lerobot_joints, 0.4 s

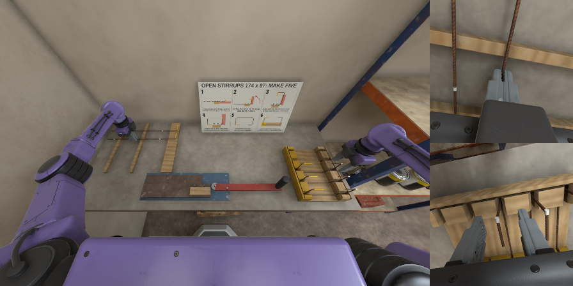R joints 113 94 56 94 -64 -94 -60, 411 -559 104, 0 0 -100, -100 0 0, 46. L joints 64 42 114 42 -78 -97 -63, 613 460 29, 0 0 -100, -100 0 0, 3. Torso joints 827. Base. Head 0 55. Camera 123 0 682, 57 0 -82, 0 -100 0
{"right_j1.pos": 112.8, "right_j2.pos": 93.6, "right_j3.pos": 55.9, "right_j4.pos": 94.5, "right_j5.pos": -64.2, "right_j6.pos": -94.3, "right_j7.pos": -60.0, "right_grip.pos": 49, "left_j1.pos": 64.4, "left_j2.pos": 41.8, "left_j3.pos": 114.2, "left_j4.pos": 42.1, "left_j5.pos": -78.1, "left_j6.pos": -96.7, "left_j7.pos": -62.7, "left_grip.pos": 3, "t1.pos": 826.5, "forward.pos": 0.0, "left.pos": 0.0, "turn_left.pos": 0.0, "pan.pos": -0.1, "tilt.pos": 55.0}

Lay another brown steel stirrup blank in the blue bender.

{"right_j1.pos": 115.5, "right_j2.pos": 97.8, "right_j3.pos": 61.0, "right_j4.pos": 104.9, "right_j5.pos": -61.0, "right_j6.pos": -105.7, "right_j7.pos": -48.3, "right_grip.pos": 49, "left_j1.pos": 62.1, "left_j2.pos": 53.1, "left_j3.pos": 115.0, "left_j4.pos": 67.3, "left_j5.pos": -73.5, "left_j6.pos": -103.4, "left_j7.pos": -46.3, "left_grip.pos": 0, "t1.pos": 826.6, "forward.pos": 0.0, "left.pos": 0.0, "turn_left.pos": 0.0, "pan.pos": -0.1, "tilt.pos": 54.9}
